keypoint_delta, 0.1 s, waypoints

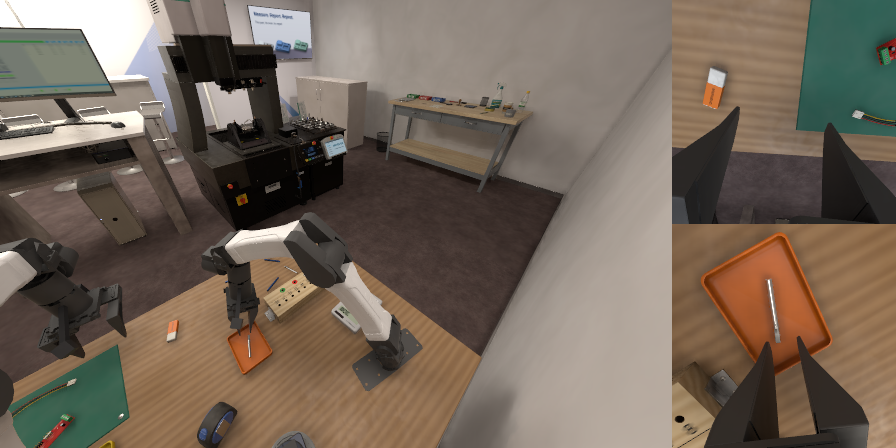R -250 606 305, -9 96 -26, -90 -19 -40, 23. L -540 536 238, 3 100 1, -82 4 -57, 75. Camera 658, 0 62 79, 100 0 0

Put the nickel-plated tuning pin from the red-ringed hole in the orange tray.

R502445490487503518488501518 L500500500
